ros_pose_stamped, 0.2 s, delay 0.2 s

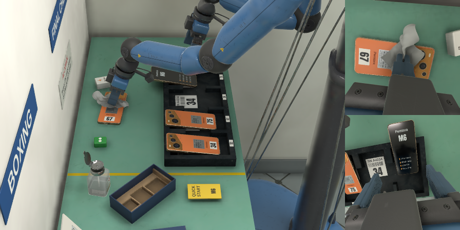R 386 -144 959, 28 7 -96, 26 -97 0, 94. L 611 26 826, 33 3 -94, 11 -99 1, 2. Base. Camera 107 1387 1965, 16 -75 -64, -97 -23 2
right_pose: {position: {x: 0.3860, y: -0.1444, z: 0.9594}, orientation: {x: -0.980, y: -0.129, z: -0.148, w: 0.019}}
right_gripper: {position: 0.0940}
left_pose: {position: {x: 0.6106, y: 0.0259, z: 0.8255}, orientation: {x: -0.984, y: -0.056, z: -0.170, w: 0.007}}
left_gripper: {position: 0.0022}
base: {forward: 0.0000, left: 0.0000, turn_left: 0.000}

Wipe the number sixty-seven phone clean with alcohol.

right_pose: {position: {x: 0.3867, y: -0.1443, z: 0.9592}, orientation: {x: -0.981, y: -0.129, z: -0.147, w: 0.019}}
left_pose: {position: {x: 0.6441, y: 0.0361, z: 0.8233}, orientation: {x: -0.984, y: -0.056, z: -0.169, w: 0.006}}
left_gripper: {position: 0.0000}
base: {forward: 0.0001, left: -0.0001, turn_left: 0.000}
